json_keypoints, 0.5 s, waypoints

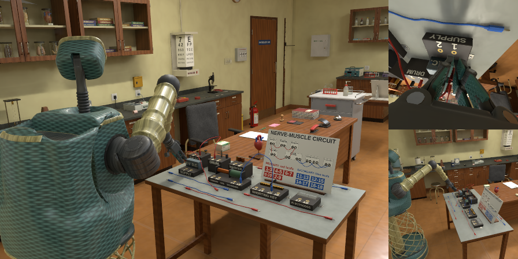R 927 79 107, 53 -25 -81, 43 90 1, 11. Base. Camera -900 -942 817, 87 44 -24, 44 -90 -4
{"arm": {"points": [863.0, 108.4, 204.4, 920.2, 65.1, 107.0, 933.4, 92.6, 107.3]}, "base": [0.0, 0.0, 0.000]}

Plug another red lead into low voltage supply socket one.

{"arm": {"points": [866.3, 104.9, 171.1, 925.4, 64.2, 74.4, 934.1, 82.2, 74.2]}}
